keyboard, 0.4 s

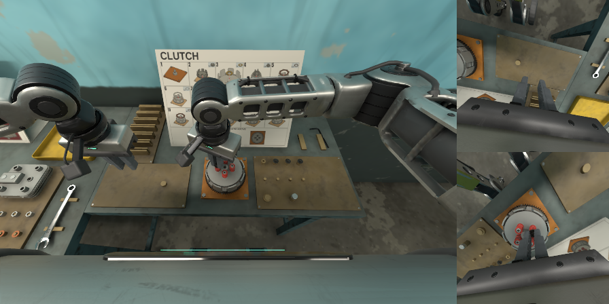R -31 400 223, 0 100 0, -91 0 41, 9. L -250 361 195, 0 100 0, -100 0 1, 22. Base. Head 0 57. Camera 494, 0 84 54, 100 0 0

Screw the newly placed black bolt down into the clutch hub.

R> e38 z10
